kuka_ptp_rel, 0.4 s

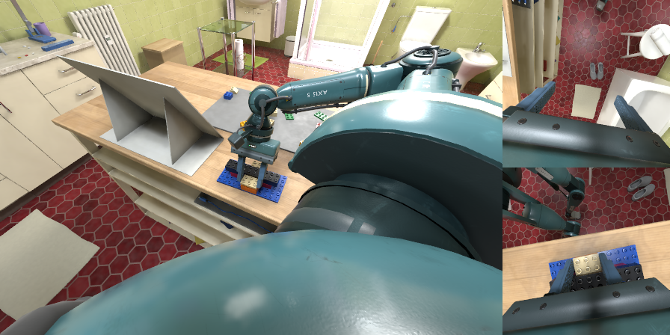R joints 57 87 -72 127 -78 72 -74, 294 -289 47, -12 36 -93, 95 32 0, 47. L joints 113 16 -98 31 -77 108 -150, 611 239 317, 0 0 -100, -25 97 0, 110. Torso joints 399. Base. Head -48 49. Camera 81 -58 463, 44 -48 -76, -74 -67 0

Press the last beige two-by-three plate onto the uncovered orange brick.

R: PTP_REL {A1 -0.30, A2 0.17, A3 -0.20, A4 -0.37, A5 -0.05, A6 -0.30, A7 -0.64}
R: GRIP(37.0)
L: PTP_REL {A1 -0.01, A2 -0.08, A3 -0.01, A4 -0.12, A5 -0.01, A6 0.01, A7 -0.05}
